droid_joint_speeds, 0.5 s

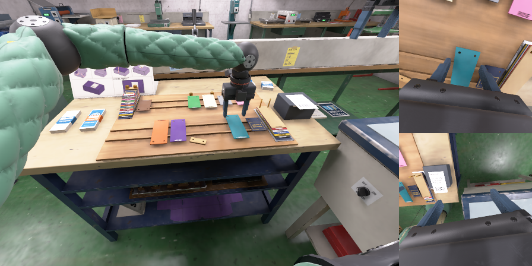R joints 1 113 14 92 114 -103 7, 598 -719 308, 0 0 -100, 0 -100 0, 110. L joints 105 1 -97 94 104 -82 84, 624 -289 49, 0 0 -100, -14 -99 0, 66. Torso joints 472. Camera 142 -28 399, 74 -18 -65, -24 -97 0

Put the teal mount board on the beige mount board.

[0.00, 0.00, 0.00, 0.00, 0.00, 0.00, 0.00, 0.00, -0.02, 0.00, -0.02, 0.00, -0.02, 0.02, 0.00, 0.40, 0.000]
